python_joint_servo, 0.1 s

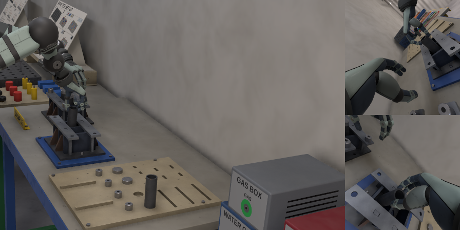R joints 120 15 60 99 58 6 4, 542 -47 1004, -8 13 -99, 99 -13 -10, 26, tips 12 21 107, 20 60 105, 2 59 104, -8 34 55. L joints 105 24 36 55 -26 -52 -70, 635 106 1020, 7 -34 -94, -19 92 -35, 50, tips 13 -8 104, 20 -71 105, 5 -71 106, -8 -34 55. Torso joints 761. Base. Camera -308 -1729 1645, 58 75 -33, 80 -59 7
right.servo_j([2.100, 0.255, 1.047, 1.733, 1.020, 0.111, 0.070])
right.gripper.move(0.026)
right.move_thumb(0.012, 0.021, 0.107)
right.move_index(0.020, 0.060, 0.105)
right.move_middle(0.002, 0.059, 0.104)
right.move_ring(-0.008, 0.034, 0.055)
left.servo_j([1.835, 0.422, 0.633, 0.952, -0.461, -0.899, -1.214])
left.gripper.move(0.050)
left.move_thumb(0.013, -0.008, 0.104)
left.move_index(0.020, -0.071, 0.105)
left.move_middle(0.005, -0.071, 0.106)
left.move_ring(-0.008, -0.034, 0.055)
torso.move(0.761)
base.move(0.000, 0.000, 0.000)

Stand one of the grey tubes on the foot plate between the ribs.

right.servo_j([2.048, 0.322, 1.031, 1.752, 0.935, 0.145, 0.041])
right.gripper.move(0.011)
right.move_thumb(0.013, 0.043, 0.101)
right.move_index(0.019, 0.051, 0.102)
right.move_middle(0.003, 0.049, 0.100)
left.servo_j([1.837, 0.424, 0.632, 0.956, -0.462, -0.898, -1.214])
